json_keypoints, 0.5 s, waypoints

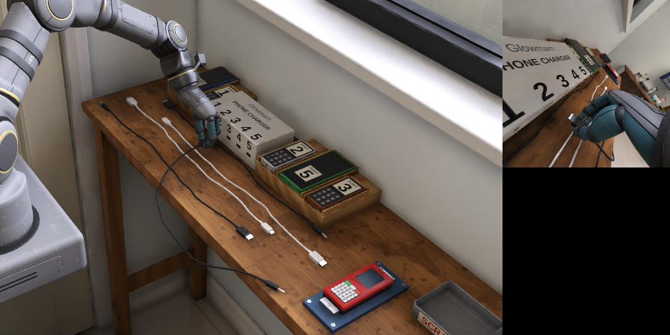R 530 82 843, 0 -3 -100, 9 -100 3, 13, tips 13 26 105, 18 52 106, 3 52 106. Base. Camera -150 -934 1689, 50 63 -60, 81 -59 5
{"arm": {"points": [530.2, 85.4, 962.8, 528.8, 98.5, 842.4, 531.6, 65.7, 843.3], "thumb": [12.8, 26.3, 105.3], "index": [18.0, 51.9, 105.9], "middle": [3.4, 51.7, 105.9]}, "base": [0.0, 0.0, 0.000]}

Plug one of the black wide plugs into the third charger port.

{"arm": {"points": [540.6, 82.8, 955.3, 540.1, 89.6, 835.1, 541.7, 69.7, 835.6], "thumb": [12.8, 30.5, 104.2], "index": [17.8, 49.0, 104.9], "middle": [3.5, 49.0, 105.0]}}
